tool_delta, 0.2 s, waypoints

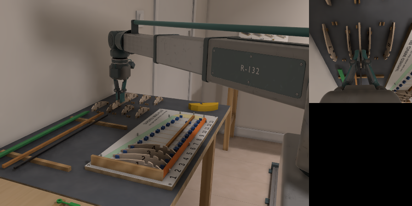R -129 343 1180, 0 100 0, 93 0 -37, 3. Camera 397, 1 29 96, 100 -2 0

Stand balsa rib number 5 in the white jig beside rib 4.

R472527473500500484497
